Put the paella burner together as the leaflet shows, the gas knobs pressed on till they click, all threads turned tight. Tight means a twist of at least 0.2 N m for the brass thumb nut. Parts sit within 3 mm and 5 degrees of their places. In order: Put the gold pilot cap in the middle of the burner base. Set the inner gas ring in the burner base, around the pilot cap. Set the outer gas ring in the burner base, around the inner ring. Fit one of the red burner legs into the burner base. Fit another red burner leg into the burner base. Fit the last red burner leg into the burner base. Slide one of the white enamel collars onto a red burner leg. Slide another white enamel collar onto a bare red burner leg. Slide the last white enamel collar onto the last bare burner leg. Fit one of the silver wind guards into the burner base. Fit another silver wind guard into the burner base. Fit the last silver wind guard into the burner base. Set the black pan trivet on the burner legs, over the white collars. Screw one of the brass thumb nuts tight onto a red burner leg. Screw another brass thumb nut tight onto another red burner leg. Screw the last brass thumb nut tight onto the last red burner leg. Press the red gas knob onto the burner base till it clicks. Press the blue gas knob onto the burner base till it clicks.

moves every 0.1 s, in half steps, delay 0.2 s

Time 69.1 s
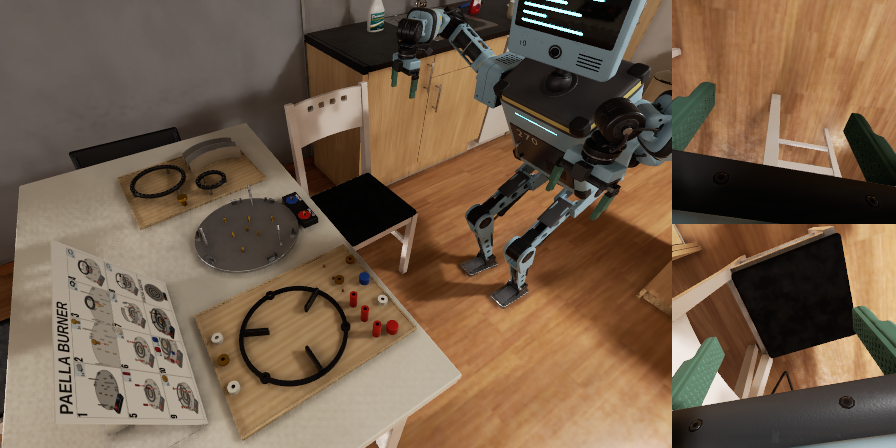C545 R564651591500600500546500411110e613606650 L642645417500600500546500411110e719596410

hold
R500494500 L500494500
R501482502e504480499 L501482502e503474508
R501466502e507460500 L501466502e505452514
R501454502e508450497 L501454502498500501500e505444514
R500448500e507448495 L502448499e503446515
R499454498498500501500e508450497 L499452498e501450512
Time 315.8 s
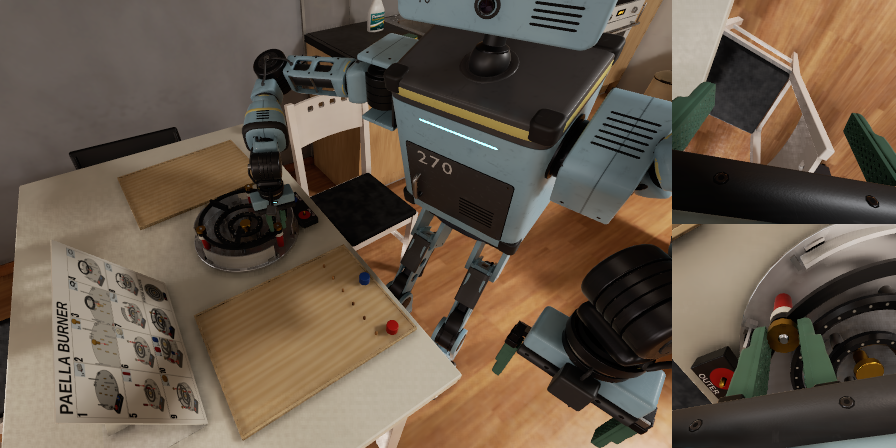C545 R456684437500600502407500465024e457599507 L565618293500600500572501431110e637545316

hold
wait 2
R502500499500500500510
R502500499500500500509
R500500500500498500500
R500500500500470500500
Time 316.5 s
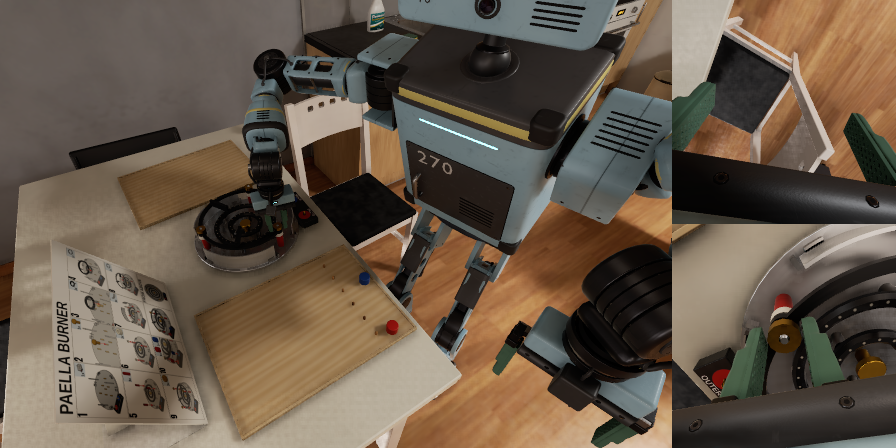C545 R456684437500600502406500465034e457599507 L565618293500600500572501431110e637545316

R499500498500426500500
R499500498500396500500
R500500500499388498500
R500500500501386497500e499494498
R500500500502384499500
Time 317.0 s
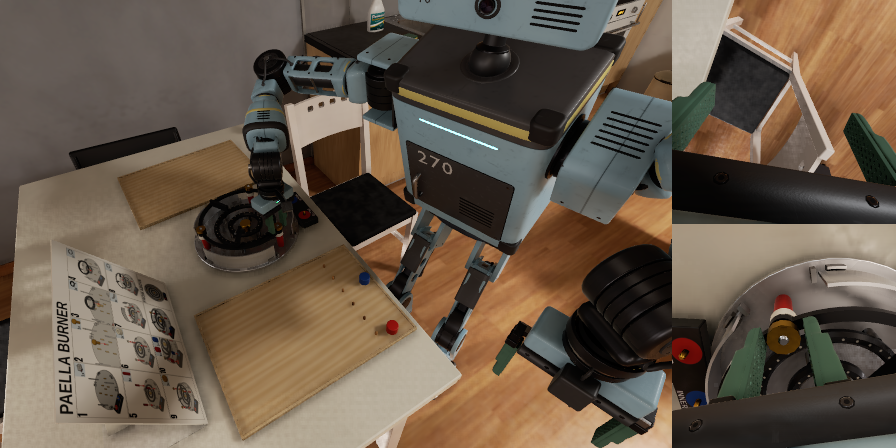C545 R456684437499600501442501419033e457599507 L565618293500600500572501431110e637545316

R500500500500384500500
R501500502500384500500
R500500500500384500500
R500500500502384499500e497494495
R500500500502384499500
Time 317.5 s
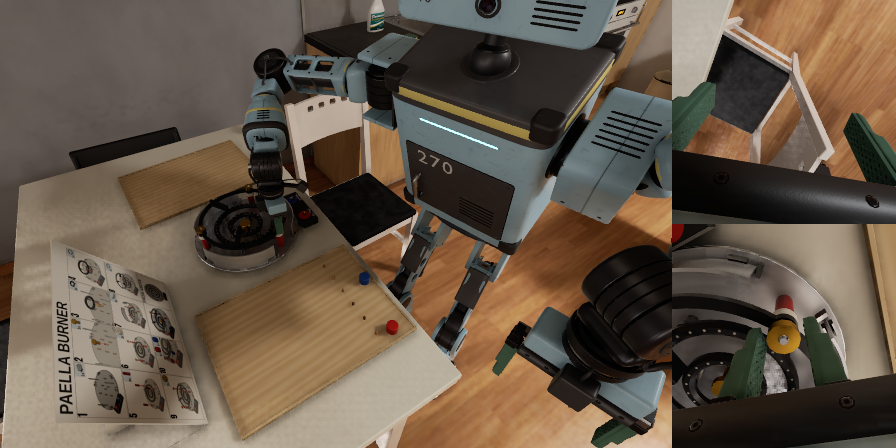C545 R456684437500600501547501412033e457599507 L565619293500600501572501431110e637545316

R499500498500384500500
R500500500500386500500
R500500500500386500500e499494498
R500500500502384499500
R500500500502384499500
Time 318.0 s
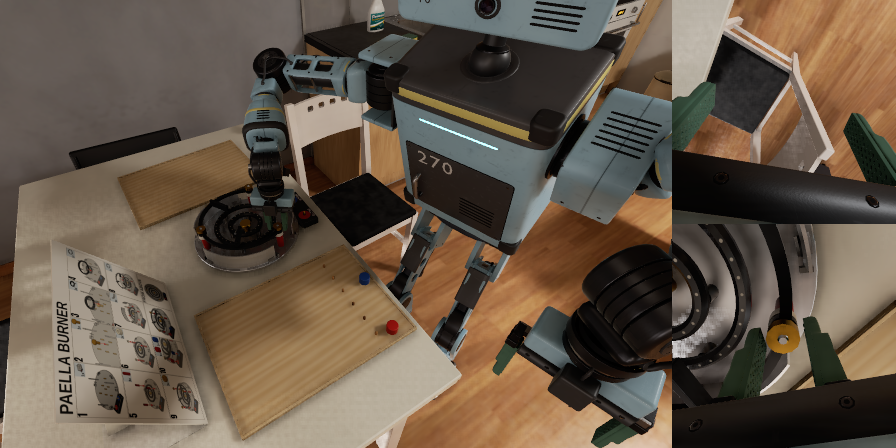C545 R456684437500600501600500502033e457598507 L565618293500600500572501431110e637545316

R500500500500386500500
R498500501500386500500
R500500500500384500500e498492497
R500500500500384500500
R500498500502384499500
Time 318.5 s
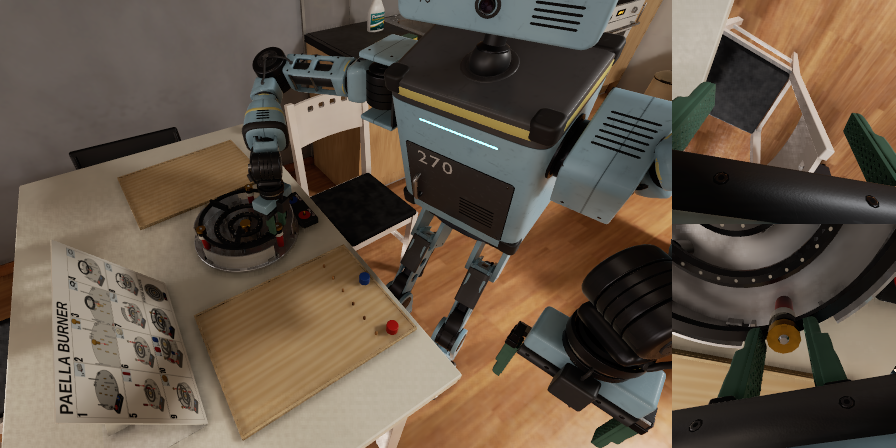C545 R456684437500600501543499590033e457598507 L565618293500600500572501431110e637545316

R500500500502384499500
R500500500500384500500
R500500500500386500500e499494498
R500500500500386500500
R500500500500384500500
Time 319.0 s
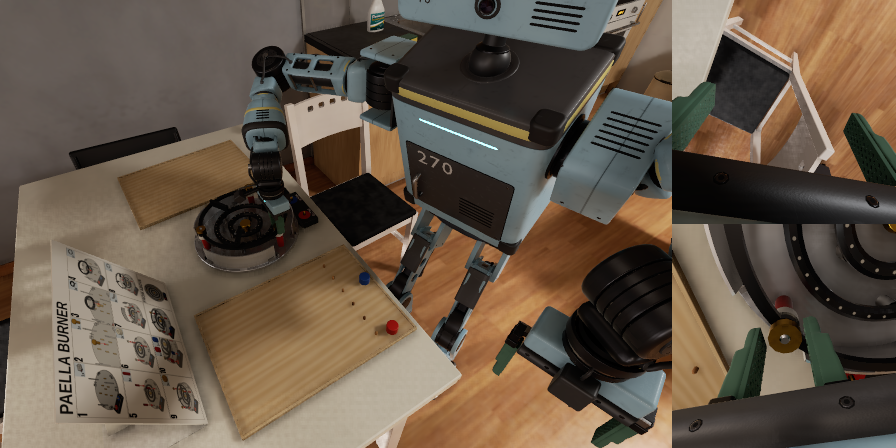C545 R456684437500600501438499578033e457597506 L565618293500600500572501431110e637545316

R499500503502410499500
R498500501502458499500
R499500498500490500467
hold
R500500500
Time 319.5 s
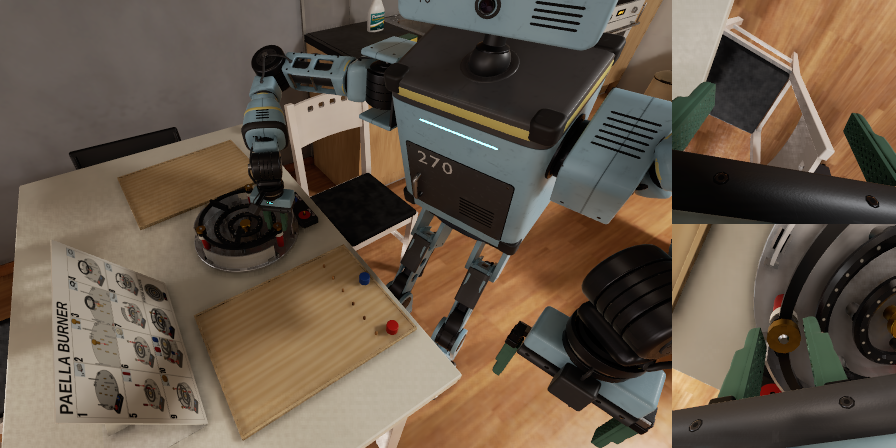C545 R456684437500600501401499516031e457596506 L565618293500600500572501431110e637545316

hold
R500500500500528500500
R500500500500574500500
R500500500498606501500e500498500
R500500500498614501500
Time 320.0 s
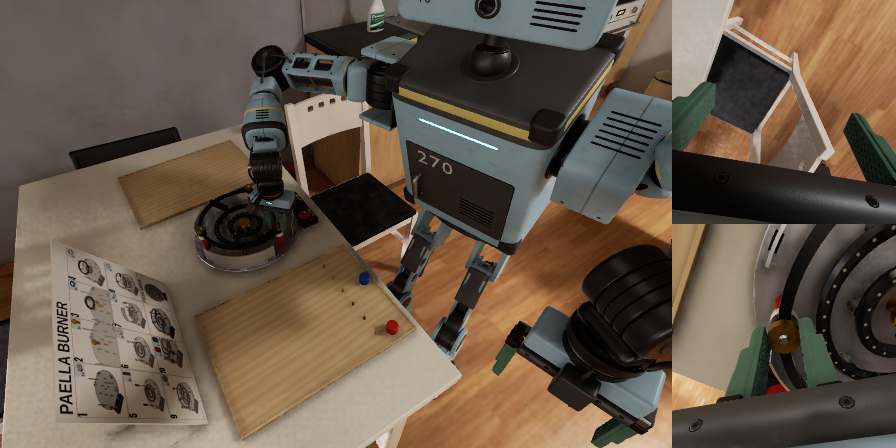C545 R456684437500600501405499532026e457596506 L565618293500600500572501431110e637545316

R500500500498614501500
R500500500500616500500
R500500500500616500500
R500500500500616500500e499496498
R500500500500614500500
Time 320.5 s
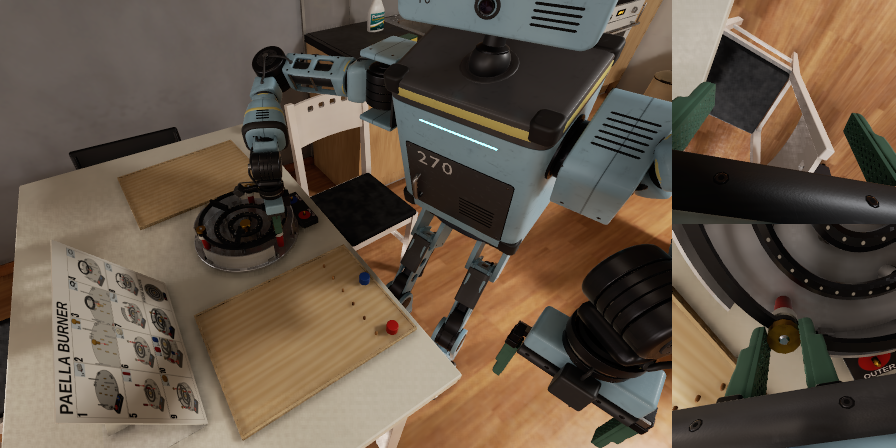C545 R456684437500600501485499599026e457597506 L565618293500600500572501431110e637545316

R500500500499616503500
R500500500499616503500
R500500500500616500500
R500500500498616501500
R500500500498614501500e500498500
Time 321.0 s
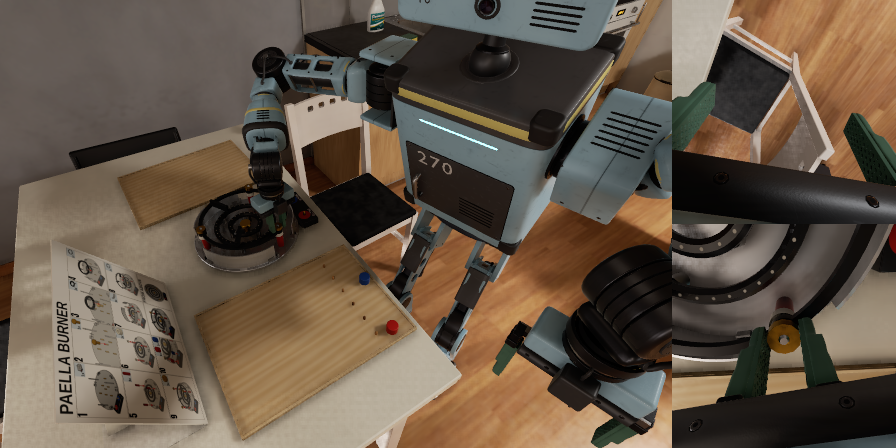C545 R456684437499600502582500558026e457597506 L565619293500600501572501431110e637545316

R500500500498614501500
R500500500498616501500
R500500500498616501500
R500500500498616501500
R500500500500616500500e499498498
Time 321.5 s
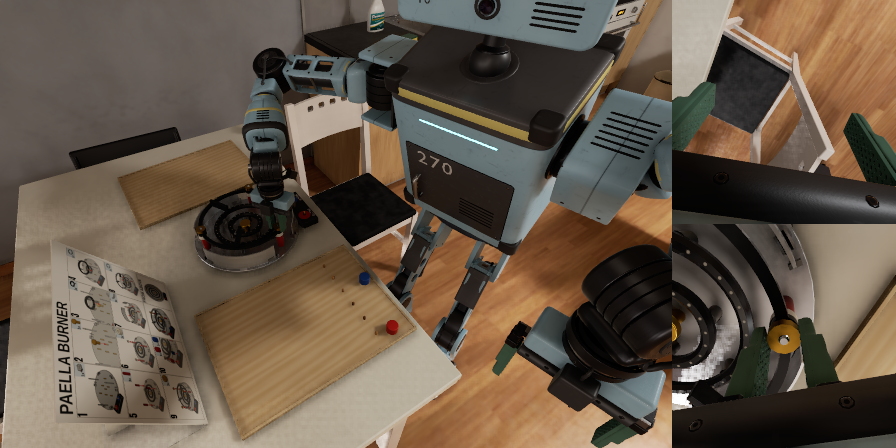C545 R456684437500600501588501453026e457598507 L565618293500600500572501431110e637545316

R500500500500616500500
R500500500500614500500
R500500500498614501500
R500500500499616503500
R500500500500616500500e499496498
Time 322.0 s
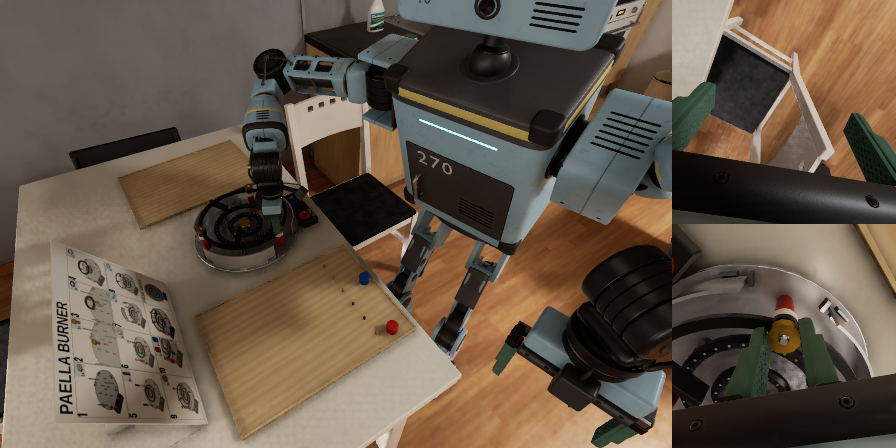C545 R456684437500600501497501400026e457599507 L565618293500600500572501431110e637545316

R500500500500616500500
R500500500498616501500
R500500500498588501500
R500500500500542500500
hold
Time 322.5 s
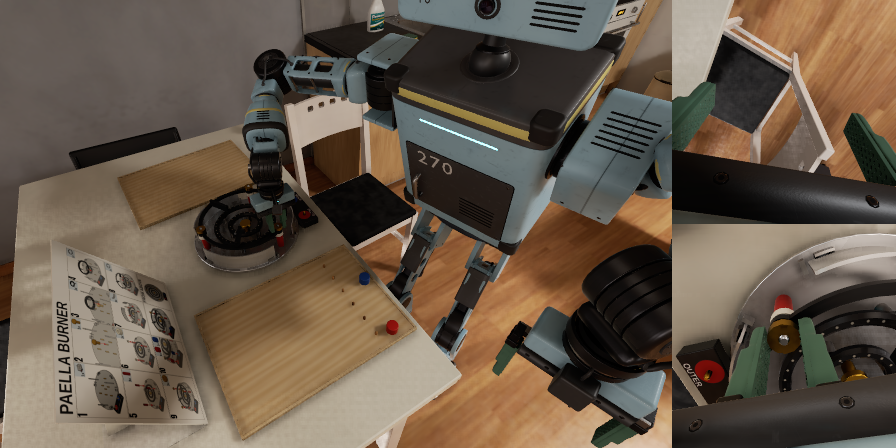C545 R456684437500600501410500455026e457599507 L565619293500600501572501431110e637545316

hold
R500500500500500500510
R500500500500500500507
hold
hold
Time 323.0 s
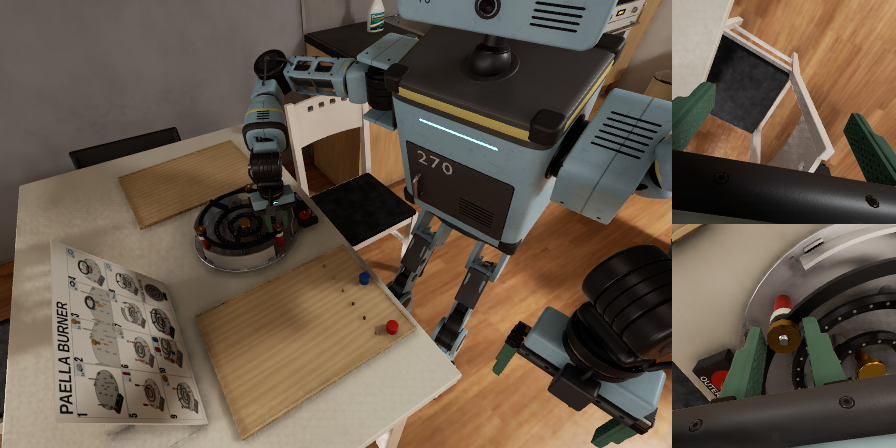C545 R456684437500600501406500465036e458599507 L565618293500600500572501431110e637545316

R500500500500492500500
R500500500500452500500
R500500500500408500500
R500500500500390500500e498494494
R500500500502386499500
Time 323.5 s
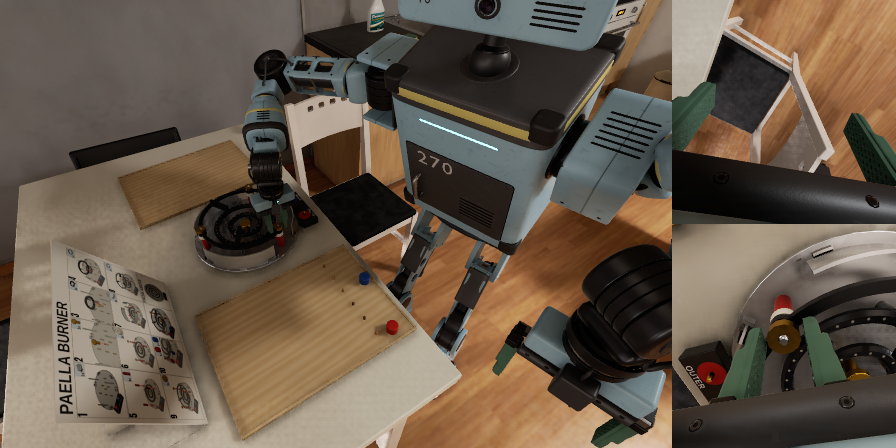C545 R456684437500600501418500442033e458599507 L565618293500600500572501431110e637545316

R500500500500386500500
R500502500500386500500
R500500500502386499500
R500500500502388499500e497494495
R500500500500386500500
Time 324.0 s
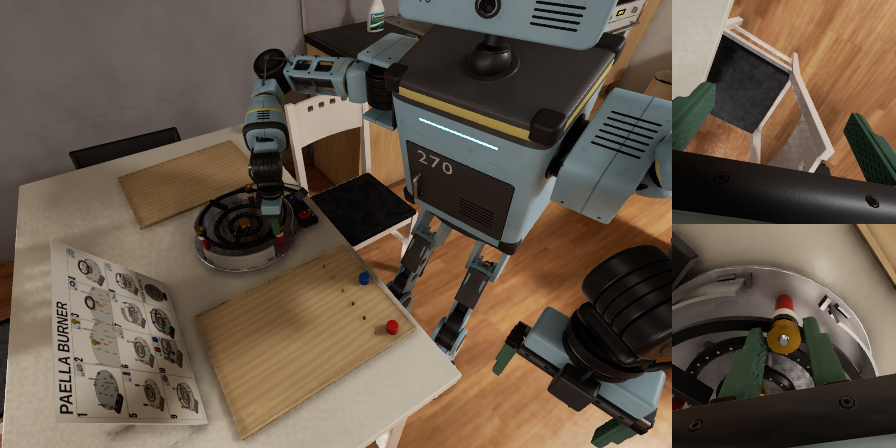C545 R456684437500600501513501401033e457599507 L565619293500600501572501431110e637545316

R502498499500386500500
R500500500502388499500
R500500500502386499500
R500500500500386500500e499494498
R500500500500386500500
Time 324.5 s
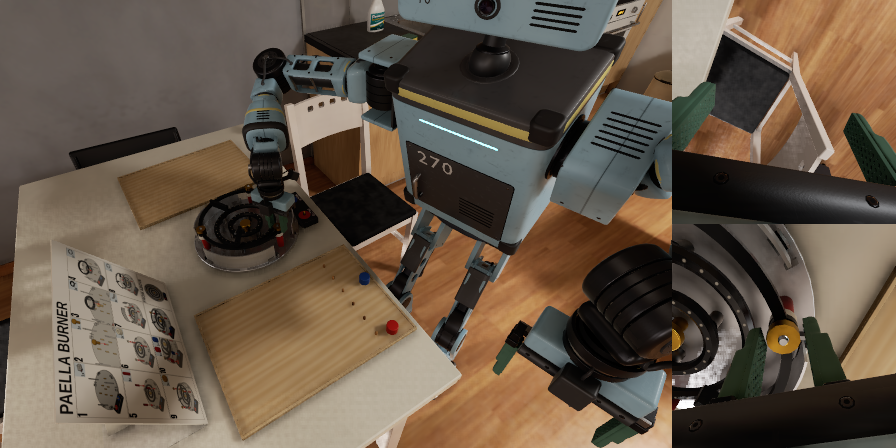C545 R456684437500600501594501466033e457598507 L565618293500600500572501431110e637545316

R500500500500386500500
R500500500502386499500
R500500500502386499500
R500500500500386500500e499492498
R500500500500388500500
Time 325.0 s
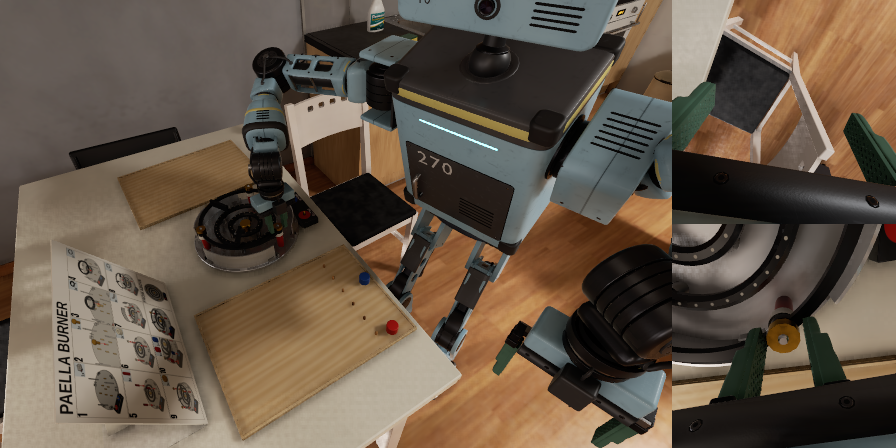C545 R456684437500600501573499568033e457598506 L565618293500600500572501431110e637545316

R500500500500388500500
R498500501502386499500
R498500501500386500500
R500500500500386500500e499494498
R500500500502394499500
